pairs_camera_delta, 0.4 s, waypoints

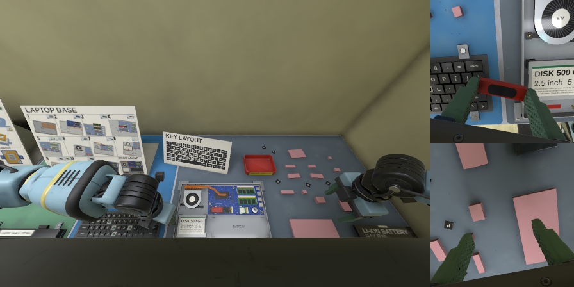R 395 201 474, 0 64 77, 0 77 -64, 75. L -172 245 478, -2 64 77, 96 23 -17, 59. Base. Head 0 50. Camera 586, 0 -64 -77

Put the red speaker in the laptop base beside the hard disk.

R: position x=+0 y=+0 z=+0 rotation rx=+0.1 ry=+0.0 rz=+0.0 | L: position x=+72 y=+44 z=-30 rotation rx=+0.3 ry=-8.5 rz=-10.1 grip=-5 | base forward=+0 left=+0 turn_left=+0.0 | head pan=+0.1 tilt=-0.1
